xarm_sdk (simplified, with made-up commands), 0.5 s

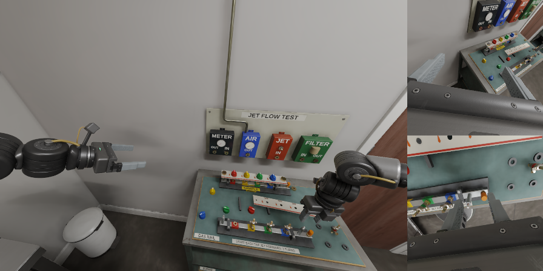R 350 -471 135, 0 1 -100, -21 -98 -1, 47. L 535 180 387, 48 -73 -49, -83 -56 1, 110. Base. Camera 138 -13 713, 83 -11 -55, -14 -99 0
right.set_servo_cartesian([349.9, -470.6, 135.0, -179.4, 0.1, -12.3])
right.set_gripper_position(361)
left.set_servo_cartesian([534.9, 180.4, 386.7, 178.4, -60.8, -54.6])
left.set_gripper_position(850)
base.move(0.0, 0.0, 0.0)

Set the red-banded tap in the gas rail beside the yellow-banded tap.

right.set_servo_cartesian([334.3, -599.6, 107.2, -179.8, -0.1, -2.2])
left.set_servo_cartesian([535.1, 180.6, 386.7, 178.5, -60.8, -54.6])
